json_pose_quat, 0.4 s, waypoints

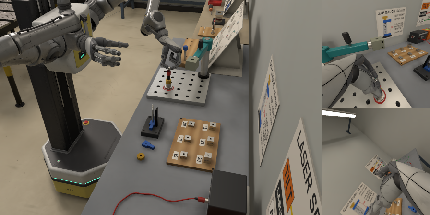R 493 -406 1188, 99 12 -3, 13 -99 8, 104, tips 9 -10 133, 25 112 135, 7 113 135, -11 113 131. L 607 -127 975, -4 -44 -90, -100 10 0, 3, tips 17 -37 122, 19 -63 123, 7 -49 68, -11 -47 61. Base. Camera 844 -1266 1621, -19 78 -60, 97 24 0
{"right": {"position": [0.493, -0.406, 1.188], "rotation": [0.017, -0.714, -0.072, -0.696], "gripper": 0.104, "thumb": [0.009, -0.010, 0.133], "index": [0.025, 0.112, 0.135], "middle": [0.007, 0.113, 0.135], "ring": [-0.011, 0.113, 0.131]}, "left": {"position": [0.607, -0.127, 0.975], "rotation": [0.167, 0.654, -0.721, 0.155], "gripper": 0.003, "thumb": [0.017, -0.037, 0.122], "index": [0.019, -0.063, 0.123], "middle": [0.007, -0.049, 0.068], "ring": [-0.011, -0.047, 0.061]}, "base": [0.000, 0.000, 0.000]}

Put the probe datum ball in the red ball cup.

{"right": {"position": [0.493, -0.406, 1.187], "rotation": [0.017, -0.715, -0.072, -0.696]}, "left": {"position": [0.607, -0.127, 0.965], "rotation": [0.168, 0.654, -0.721, 0.156], "gripper": 0.000, "thumb": [0.017, -0.040, 0.121], "index": [0.020, -0.060, 0.122], "middle": [0.007, -0.048, 0.071], "ring": [-0.011, -0.046, 0.063]}}
